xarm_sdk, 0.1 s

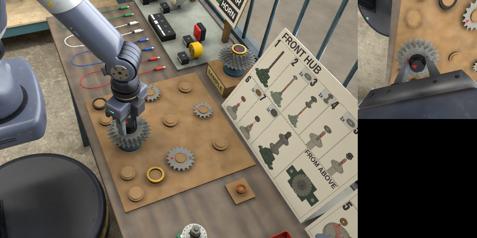R 370 -189 76, 0 0 -100, 83 56 0, 43. Base. Camera 213 -766 828, 30 56 -77, 92 -40 7
arm.set_servo_cartesian([369.9, -189.4, 76.2, 179.9, 0.0, 123.9])
arm.set_gripper_position(334)
base.move(0.0, 0.0, 0.0)

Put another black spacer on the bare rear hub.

arm.set_servo_cartesian([369.6, -189.5, 76.1, 179.9, 0.1, 123.9])
arm.set_gripper_position(442)
